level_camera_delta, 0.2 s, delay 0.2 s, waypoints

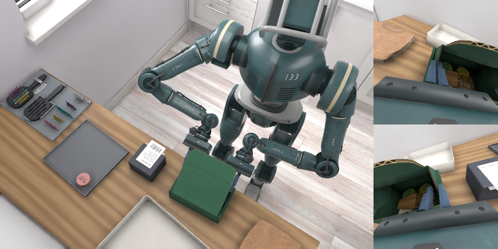R 1 1276 571, -45 37 -81, -86 7 51, 16. L 169 1272 470, -42 36 -83, -90 -8 42, 2. Base. Camera 1380, 0 86 52, 100 0 0

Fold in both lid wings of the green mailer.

R505486535513483491499 L500499499499499500502 B500500500
